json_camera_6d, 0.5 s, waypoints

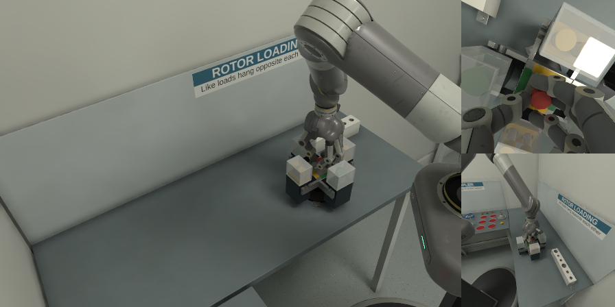R 275 16 1248, 6 76 65, 80 35 -48, 27, tips 0 -22 174, 30 -2 173, 0 28 179, -30 -3 173. Base. Camera 980, -6 -76 -65
{"arm": {"position": [0.275, 0.016, 1.248], "rotation": [0.592, -0.551, 0.589, 0.804, 0.348, -0.482], "gripper": 0.027, "thumb": [0.000, -0.022, 0.174], "index": [0.030, -0.002, 0.173], "middle": [0.000, 0.028, 0.179], "ring": [-0.030, -0.003, 0.173]}, "base": [0.000, 0.000, 0.000]}

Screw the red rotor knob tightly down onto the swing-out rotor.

{"arm": {"position": [0.277, 0.016, 1.248], "rotation": [0.809, -0.418, 0.413, 0.585, 0.500, -0.639], "gripper": 0.012, "thumb": [0.000, -0.005, 0.167], "index": [0.030, -0.002, 0.173], "middle": [0.000, 0.008, 0.173], "ring": [-0.030, -0.003, 0.173]}, "base": [0.000, 0.000, 0.000]}
